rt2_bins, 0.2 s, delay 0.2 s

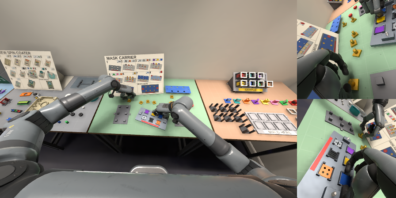R 459 -72 13, 0 0 -100, 50 87 0, 15, tips 17 24 108, 26 68 109, 6 44 68, -13 41 60. L 596 164 30, 1 1 -100, -39 92 0, 8, tips 17 -29 108, 25 -64 109, 6 -44 75, -13 -40 67. Base. Camera 126 2 617, 62 2 -78, 3 -100 0

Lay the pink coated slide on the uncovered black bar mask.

0 137 105 132 128 128 137 214 128 128 128 128 128 128 128 128 128 128 128 128 128 128 128 128 128 128 233 128 128 128 128 128 128 128 128 128 128 128 128 128 128 128
